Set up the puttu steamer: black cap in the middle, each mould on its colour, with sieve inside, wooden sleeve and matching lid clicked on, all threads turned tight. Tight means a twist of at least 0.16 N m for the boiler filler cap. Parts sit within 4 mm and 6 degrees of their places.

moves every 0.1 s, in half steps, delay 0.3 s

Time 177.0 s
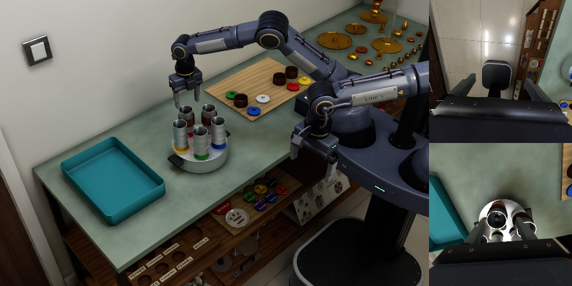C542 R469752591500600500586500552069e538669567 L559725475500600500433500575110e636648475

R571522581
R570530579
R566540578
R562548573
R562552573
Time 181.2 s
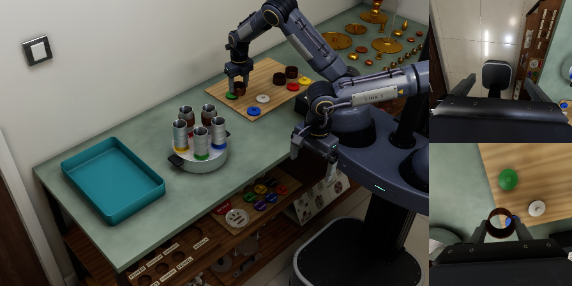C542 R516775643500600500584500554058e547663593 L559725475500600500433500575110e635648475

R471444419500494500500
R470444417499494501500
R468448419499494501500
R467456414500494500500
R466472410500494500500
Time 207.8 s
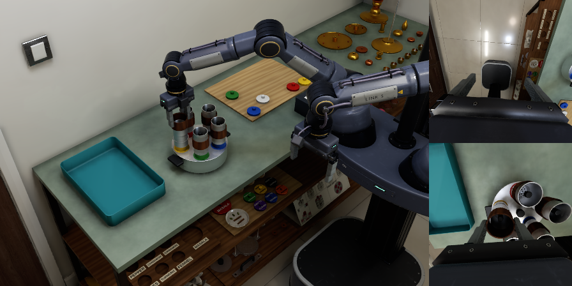C542 R462758567500600500577500564058e535673560 L559725475500600500433500575110e636648475

R503518500
R503506500
hold
hold
R503498500500500500510
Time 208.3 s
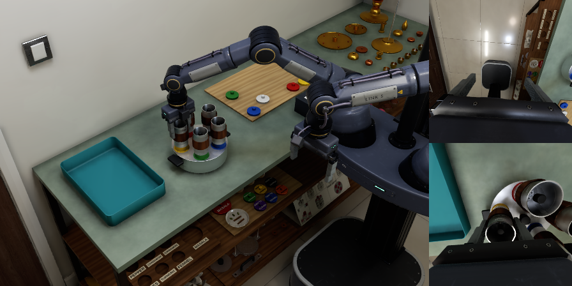C542 R462770567500600500577500564058e532677560 L559725475500600500433500575110e636648475

hold
hold
hold
hold
hold
hold
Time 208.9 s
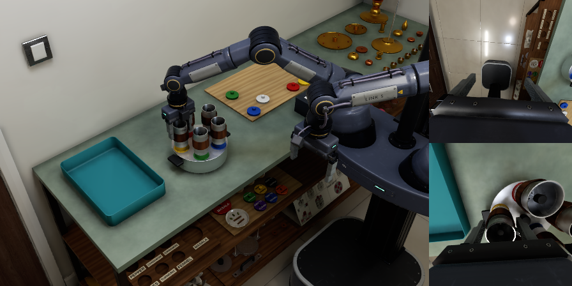C542 R462770567500600500577500564068e532677560 L559725475500600500433500575110e636648475

hold
R504496499
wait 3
R503466500
R504434502
R511412509
R521410521500500500495
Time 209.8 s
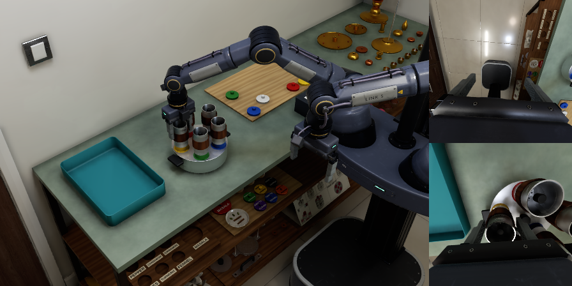C542 R462770567500600500577500564068e532677560 L559725475500600500433500575110e636648475

R544440547
R565478571500500500490
R576500583e543454531
R576506580500500500486
R576506580
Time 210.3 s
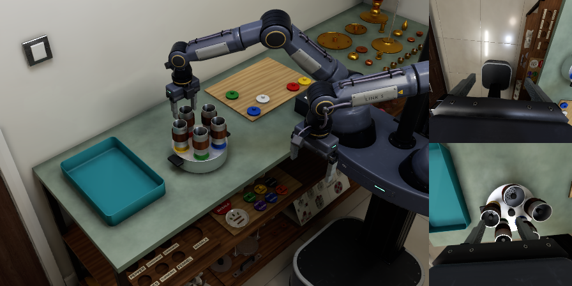C542 R468751575500600500577500564068e540666564 L559725475500600500433500575110e636648475

R576506583501500499496
R576508583
R576510583500500500497
R577518584
R574526581
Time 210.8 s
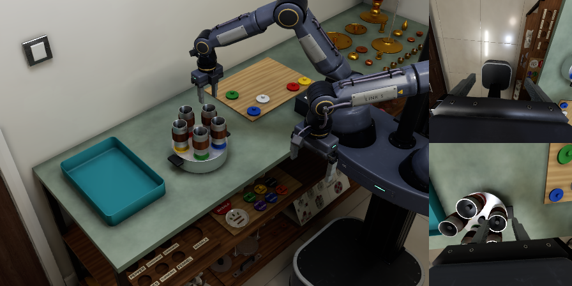C542 R488753597500600500577500564049e552655574 L559725475500600500433500575110e636648475

R572538575
R569546572500500500496
R566546572
R566546572
R569550575
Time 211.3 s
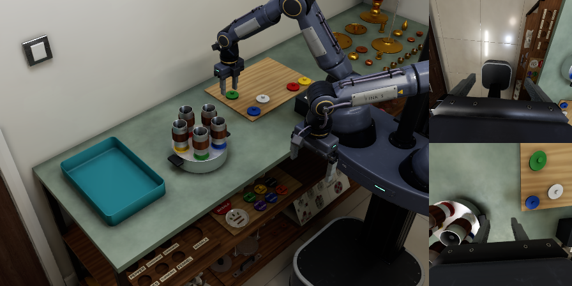C542 R508761619500600500577500564042e558652584 L559725475500600500433500575110e635648475

R569550575501500499496
R568548574
R566548572
R568548574
R565546571501500501497
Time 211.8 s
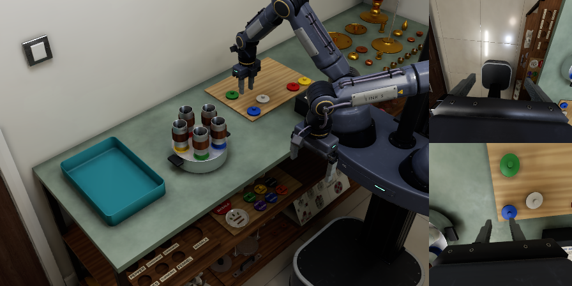C542 R526775640500600500577500564038e554658593 L559725475500600500433500575110e635648475

R557540562
R548532548
R528518529
hold
R501498499500500500500
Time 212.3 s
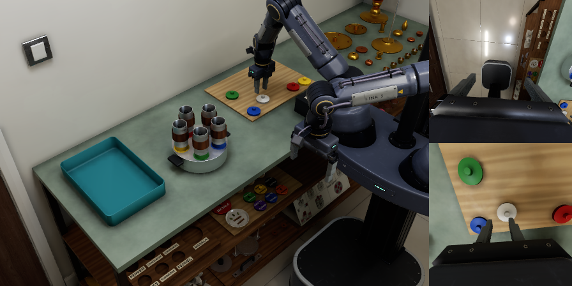C542 R542788658500600500577500564035e551667608 L559725475500600500433500575110e635648475

hold
R503500500
R504518499
R503536497
R500540497
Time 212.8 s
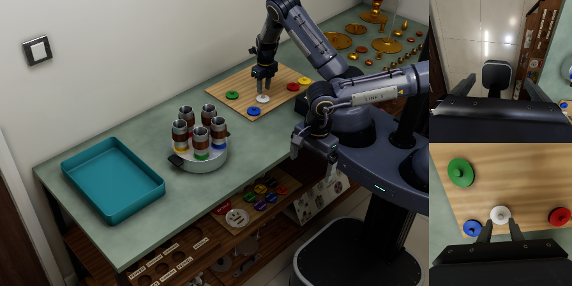C542 R544789660500600500577500564035e551670611 L559725475500600500433500575110e635648475

R501532499
R503516500
hold
hold
R503498500500500500464
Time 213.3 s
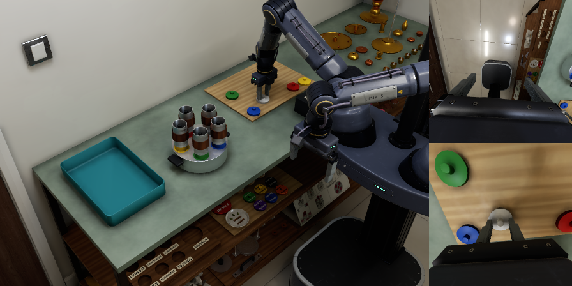C542 R544798660500600500577500564035e549675614 L559725475500600500433500575110e635648475

hold
hold
hold
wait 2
R501494499
R500470497
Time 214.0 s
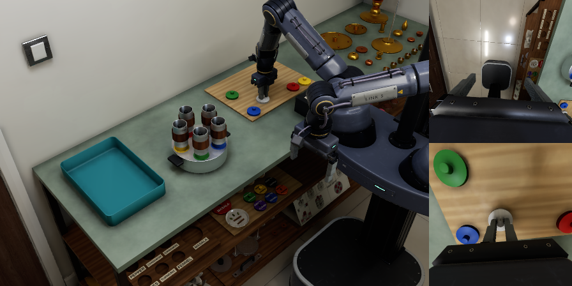C542 R544798660500600500577500564015e549675615 L559725475500600500433500575110e635648475

R496442493
R481428472
R462426451
R450436435
R444446427
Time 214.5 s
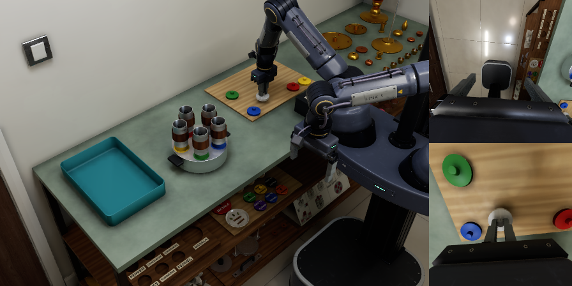C542 R544792659500600500577500564014e550671612 L559725475500600500433500575110e635648475

R442450426
R442450426
R442450426
R441450427
R439450425
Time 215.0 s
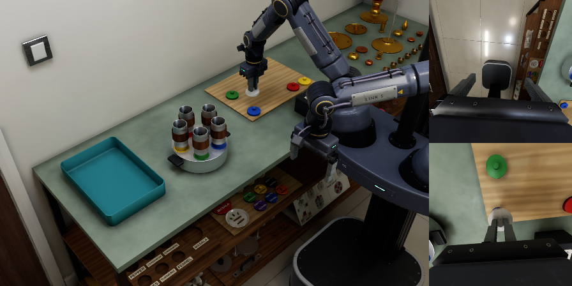C542 R530775642500600500577500564014e555658596 L559725475500600500433500575110e635648475

R441450424
R444452424
R442452426
R441450424
R441450424e493500468
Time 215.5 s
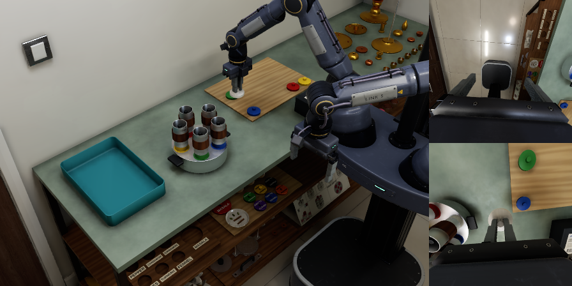C542 R513762621500600501577499564014e560651586 L559725475500600500433500575110e635648475

R442452426
R442452426
R452458436
R462466451
R482482473
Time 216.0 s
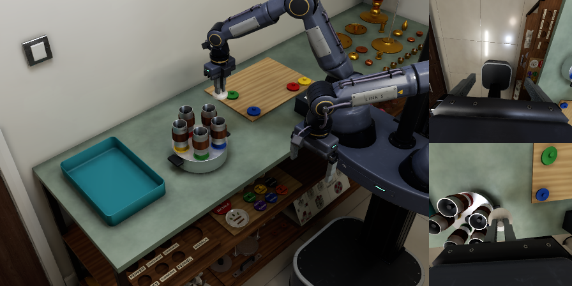C542 R496749601500600500577500564014e560650579 L559725475500600500433500575110e635648475

hold
R503498500
hold
R503502500
R504524502
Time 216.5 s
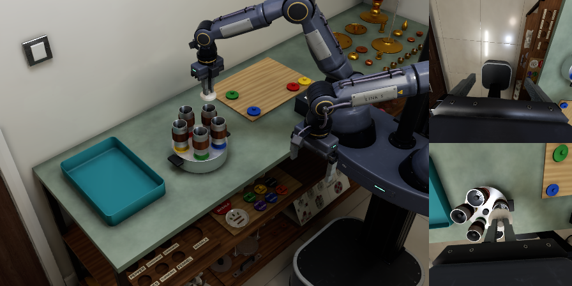C542 R487742590500600500577500564014e558651574 L559725475500600500433500575110e636648475

R503548503
R503552503
R503544500
R504532499
R503520500
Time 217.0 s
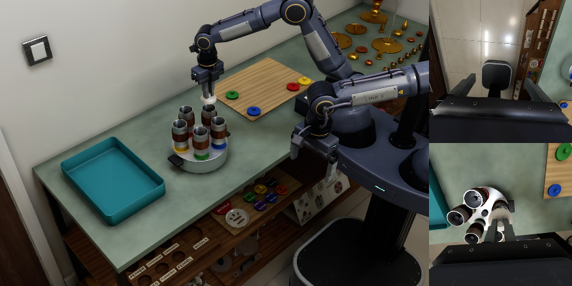C542 R487747590500600500577500564014e555653574 L559725475500600500433500575110e636648475

R503518500
R503518500
R503520500
R503526500
R503528503
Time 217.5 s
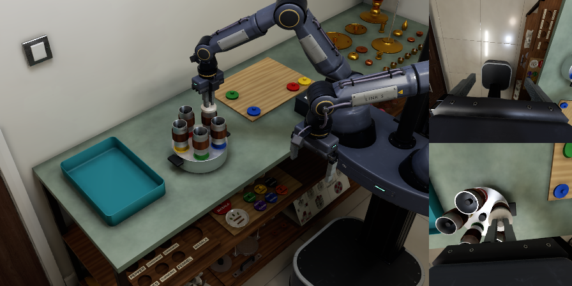C542 R487756590500600500577500564014e551656573 L559725475500600500433500575110e636648475

hold
hold
hold
R503514503
R503504503
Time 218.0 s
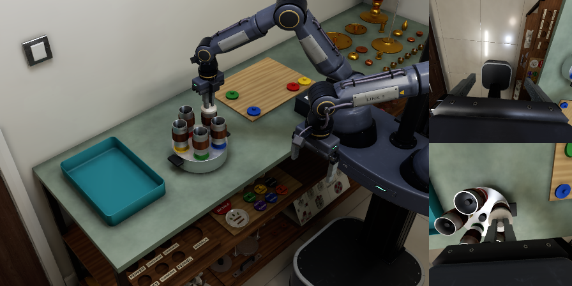C542 R487757590499600500577500564014e551656573 L560725474500600500433500575110e635648475

R504492502
R504484502
R504482502
hold
hold
hold
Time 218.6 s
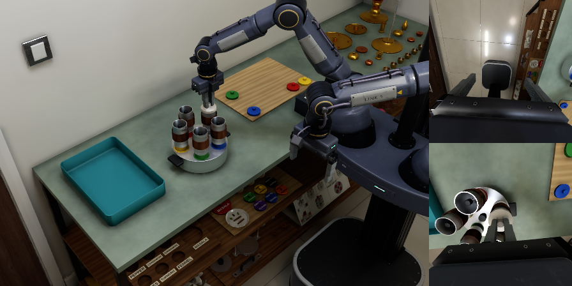C542 R487756590500600500577500564014e552656573 L559725475500600500433500575110e635648475

R503506500
R503512500500500500514
R503508500
hold
R503500500
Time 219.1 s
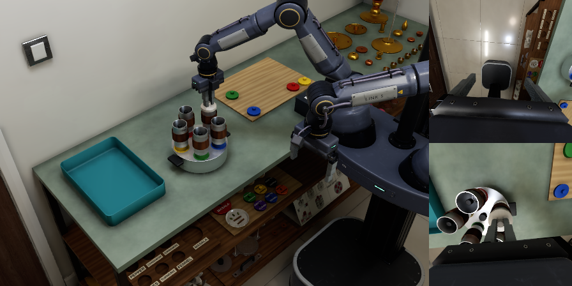C542 R487756590500600500577500564014e552655573 L559725475500600500433500575110e636648475

hold
hold
R504468502
R511442506
R535452531
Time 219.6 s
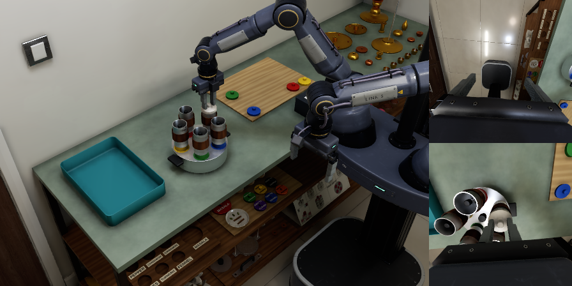C542 R487757590500600500577500564028e551656573 L559725475500600500433500575110e636648475

R559484558500500500503
R569518572
R567544569500500500505
R568558568
R567560567
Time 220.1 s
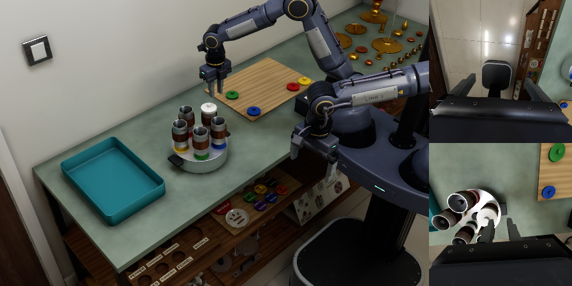C542 R495749599500600499577501564028e559651578 L559725475500600500433500575110e636648475

R567560567
R564560566
R564562566
R564562564501500501503
R563562562
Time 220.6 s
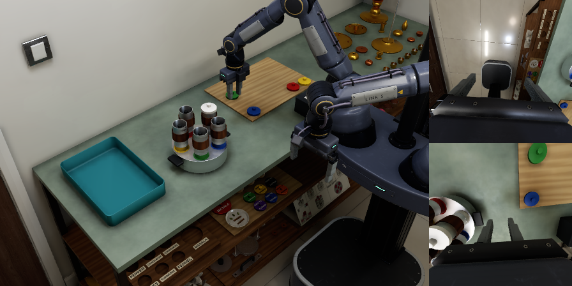C542 R513766618500600499577500564033e559652585 L559725475500600500433500575110e635648475

R560564559
R552560553
R539548538
R523528520
R508506506
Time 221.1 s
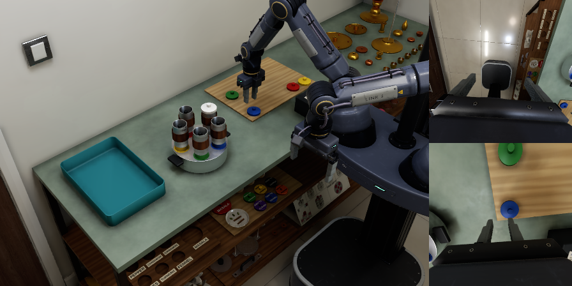C542 R530784635500600500577501564035e552660595 L559725475500600500433500575110e635648475

hold
hold
hold
hold
R503520500
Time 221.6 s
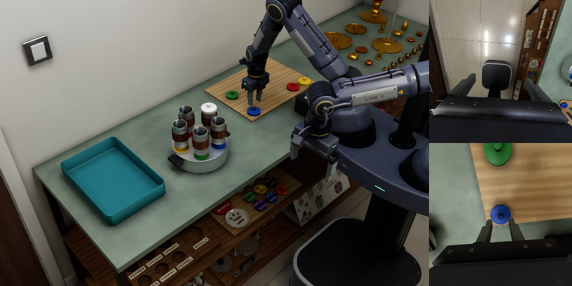C542 R533789639499600500577501564036e550664601 L559725475500600500433500575110e635648475

R503540500
R501540501
R501532499
R501516499500500500500
R503504500
hold
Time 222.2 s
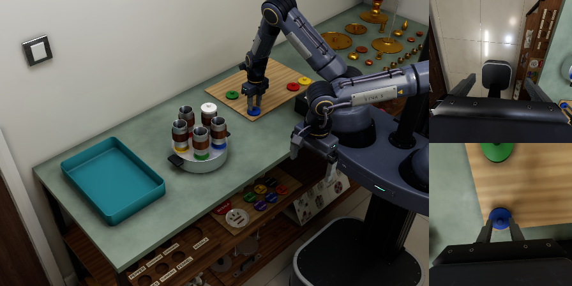C542 R533797639500600500577500564036e547669603 L559725475500600500433500575110e635648475

hold
R503498500500500500464
hold
hold
hold
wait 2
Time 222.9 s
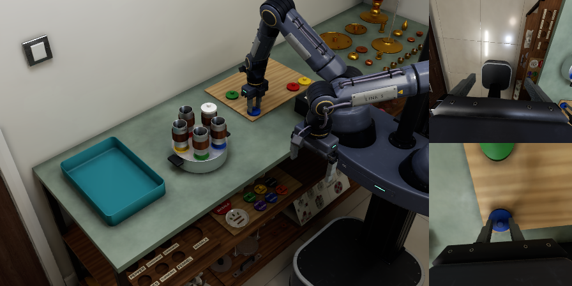C542 R533798639500600500577500564029e546670604 L559725475500600500433500575110e635648475

R501494499
R501468499
R500438494
R489416475
R479414455
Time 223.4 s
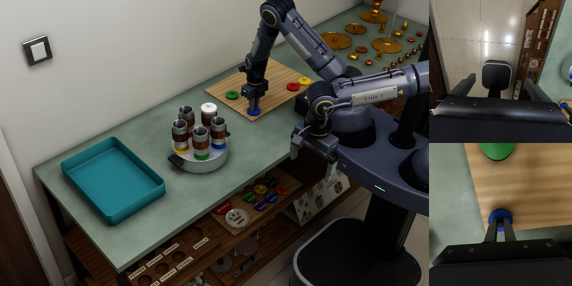C542 R533797639500600500577500564014e546670604 L559725475500600500433500575110e635648475

R469420437
R462430427
R458436419
R458440419
R456440416
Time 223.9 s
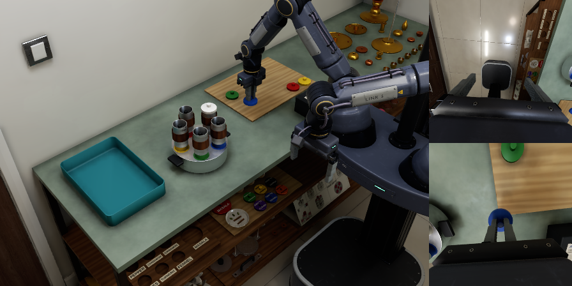C542 R527776628500600500577500564014e556656592 L559725475500600500433500575110e635648475

R457442418
R457442418
R457442418
R456444414
R456448414
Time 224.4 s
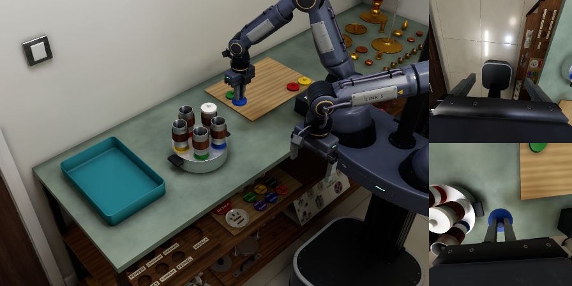C542 R515760606500600500577500564014e567648584 L559725475500600500433500575110e635648475

R452454409
R454462412
R460468421
R469474437e482506465
R485486465
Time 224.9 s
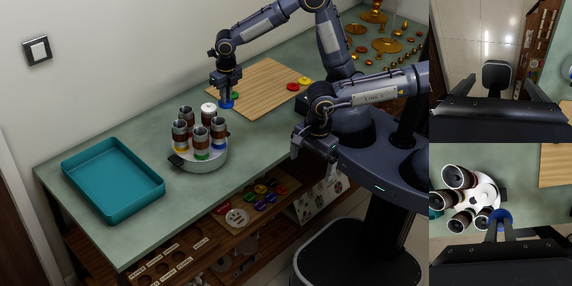C542 R502746582500600500577500564014e569646580 L559725475500600500433500575110e635648475

R498494489
hold
hold
hold
hold
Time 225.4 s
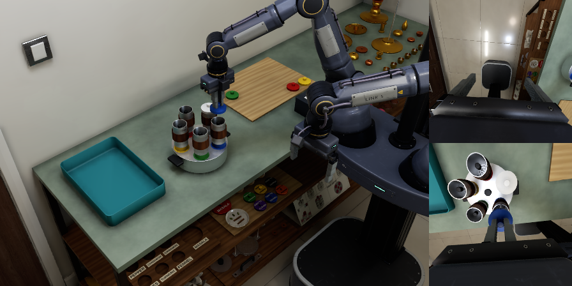C542 R496742571500600500577500564014e565647573 L559725475500600500433500575110e636648475

R501524501
R501548501
R503554500
R504544502
R506530500
R504520499
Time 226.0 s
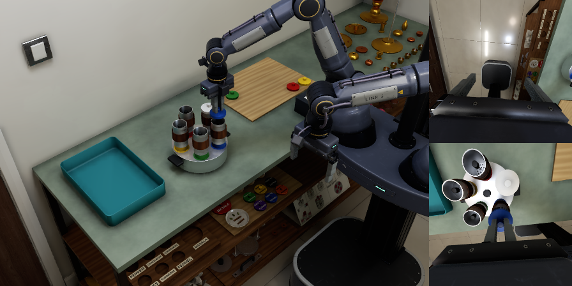C542 R496749571500600500577500564014e563648572 L559725475500600500433500575110e635648475

R501518499
R503520500
R503520500
R501526501
R501528501
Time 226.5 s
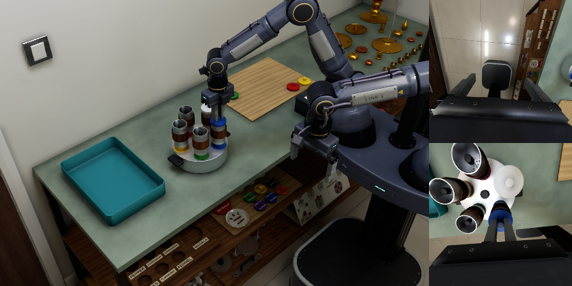C542 R496757571500600500577500564014e559651570 L559725475500600500433500575110e636648475

hold
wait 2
R501516501
R501504501
R503494503
R504484502
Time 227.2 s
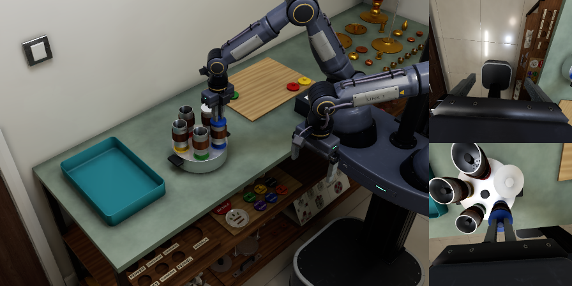C542 R496757571500600500577501564014e558651569 L560725474500600500433500575110e635648475

R504482502
hold
hold
hold
R503506500
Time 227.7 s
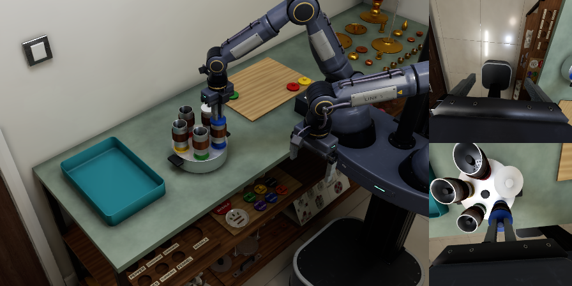C542 R496755571500600499577500564014e559650570 L559725475500600500433500575110e635648475

R503512500503500500514
R503508500
hold
R504500502500500500500
hold
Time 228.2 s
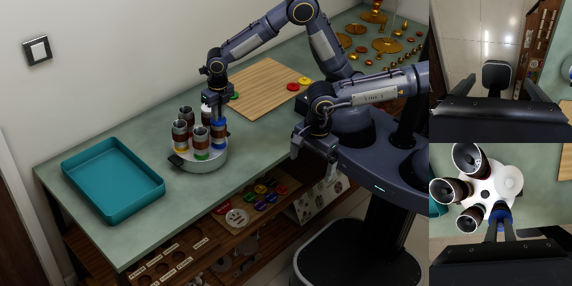C542 R496757571500600500577500564014e559651570 L559725475500600500433500575110e636648475

hold
hold
R501498499
hold
hold
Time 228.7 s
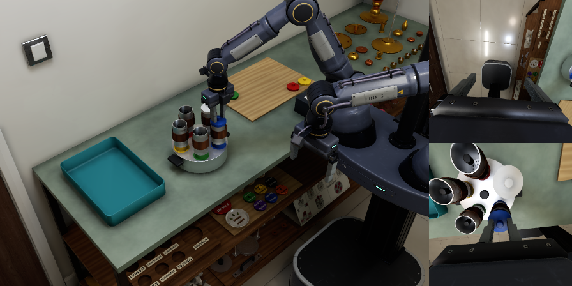C542 R496757571500600500577500564028e558651570 L559725475500600500433500575110e635648475

hold
R504468502
R509442508
R530448534
R553474563
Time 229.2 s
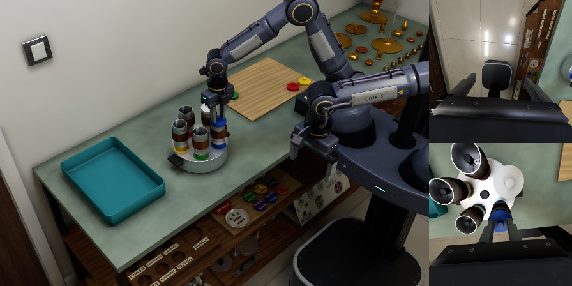C542 R496757571500600500577500564028e558651569 L559725475500600500433500575110e636648475

R566500578
R570518582500500500503
R569526581
R570526582
R570524582
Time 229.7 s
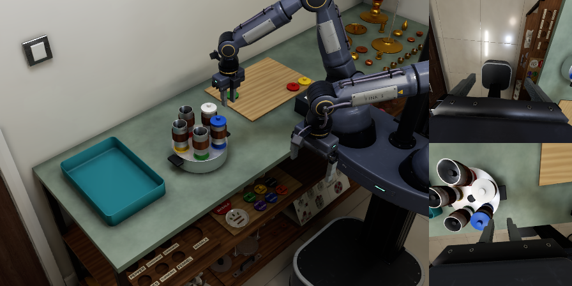C542 R507749585500600500577500564028e570645580 L559725475500600500433500575110e636648475

R568524584
R568526584
R570526582
R569524581
R568526584
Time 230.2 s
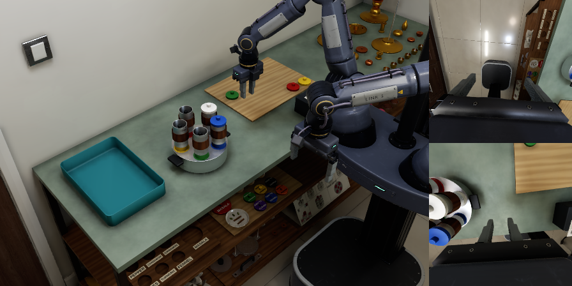C542 R525757608500600500577500564031e578644589 L559725475500600500433500575110e635648475

R567526582
R568526584501500499503
R571524584
R570524582
R568526584
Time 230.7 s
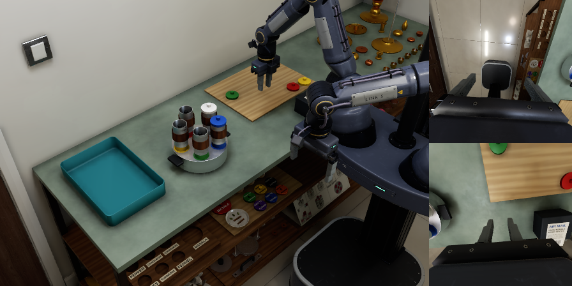C542 R543764630500600500577500564031e575645590 L559725475500600500433500575110e635648475

R568526584
R569524581
R570524582
R570526582
R569526581501500501503
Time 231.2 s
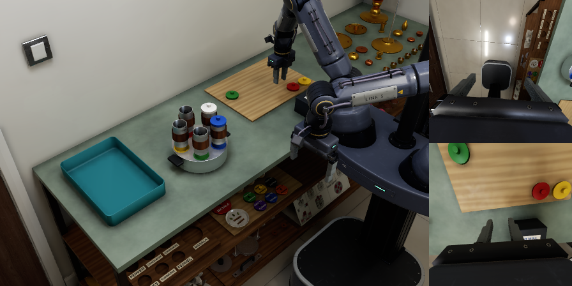C542 R561772653500600500577500564034e561655598 L559725475500600500433500575110e635648475

R569526581
R570530582
R569536581e511570576
R563540575
R554538564
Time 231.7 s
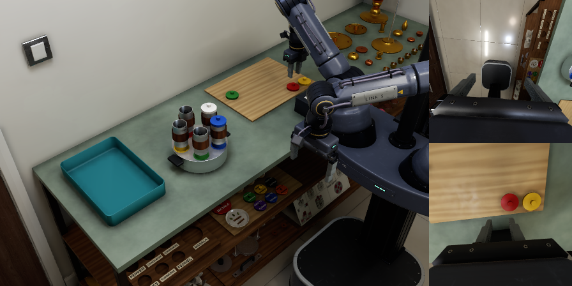C542 R579779676500600500577500564037e558669617 L559725475500600500433500575110e635648475

R542530551
R525516528
hold
hold
hold
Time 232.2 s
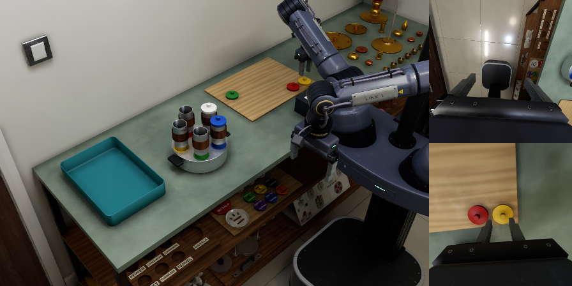C542 R594789693500600500577500564037e564686635 L559725475500600500433500575110e635648475

hold
hold
hold
R500498500
hold
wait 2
